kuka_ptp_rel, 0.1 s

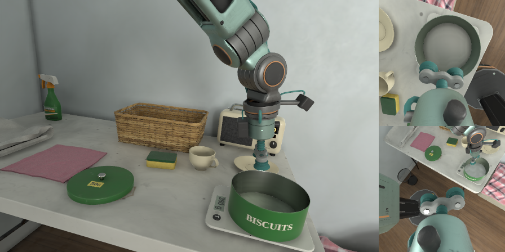R joints 144 41 68 104 34 -54 101, 462 -86 450, -2 69 -72, 100 2 -1, 40. L joints 130 -9 0 83 -7 -35 148, 661 165 151, 20 -3 -98, -68 -73 -12, 40. Torso joints 578. Camera 292 -125 349, 51 81 -29, 86 -51 8

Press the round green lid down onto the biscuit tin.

R: PTP_REL {A1 -0.01, A2 -0.05, A3 0.01, A4 -0.02, A5 0.00, A6 0.01, A7 0.02}
L: PTP_REL {A1 2.62, A2 0.72, A3 -0.28, A4 5.57, A5 0.16, A6 6.73, A7 -0.20}
